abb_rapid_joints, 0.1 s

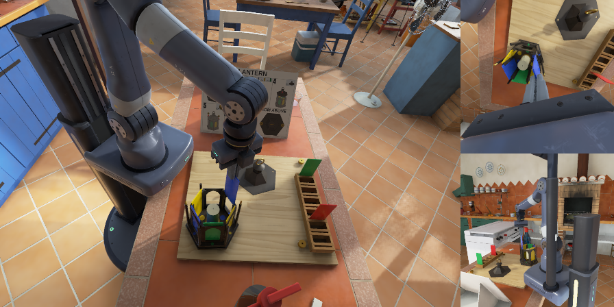R joints 5 12 98 0 69 26, 411 -28 282, 0 0 -100, 51 86 0, 2. Torso joints 483. Base. Camera 521 -353 748, -24 61 -75, 89 45 8
MoveAbsJ [4.5,12.0,98.4,-0.1,69.3,26.2], vmax, fine, tool0;
g_MoveTo 2.0;
Set_torso [483.4];
Set_base [0.0,0.0,0.0];

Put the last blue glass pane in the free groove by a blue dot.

MoveAbsJ [4.5,13.1,99.7,-0.1,67.1,26.3], vmax, fine, tool0;
g_MoveTo 0.0;
